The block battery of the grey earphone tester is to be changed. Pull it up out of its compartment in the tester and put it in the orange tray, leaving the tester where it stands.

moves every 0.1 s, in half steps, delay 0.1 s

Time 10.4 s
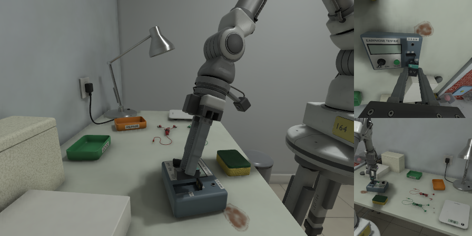C517 R507554333473592471523477405026e572432383

R483486536502504499500
R472478562502508499500
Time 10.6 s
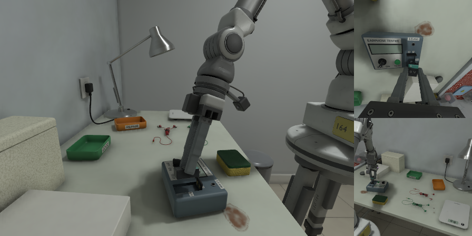C517 R506554335472592471522477405026e572432383

R464476579504510501500
R458478600506512500500
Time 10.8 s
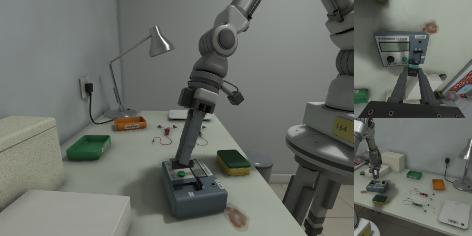C517 R503552341472592473519478405026e573431386

R451480612506514500500
R449484619506516500500
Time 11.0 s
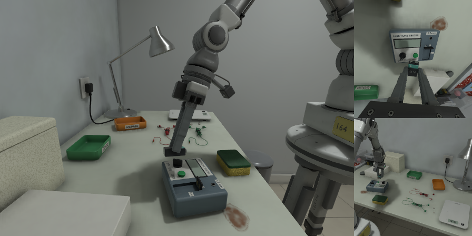C517 R499549350471593476516480403026e573430389

R449488619506516500500
R450490616506514500500
